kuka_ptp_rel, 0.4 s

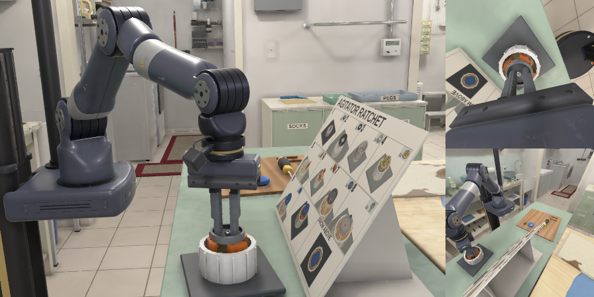R joints 56 59 43 0 78 51, 412 -514 971, 1 0 -100, -96 28 -1, 16. Torso joints 528. Base. Camera 377 -1206 1269, 5 97 -23, 100 -6 -3

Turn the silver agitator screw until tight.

PTP_REL {A1 0.04, A2 -0.13, A3 0.32, A4 0.08, A5 -0.33, A6 -47.15}
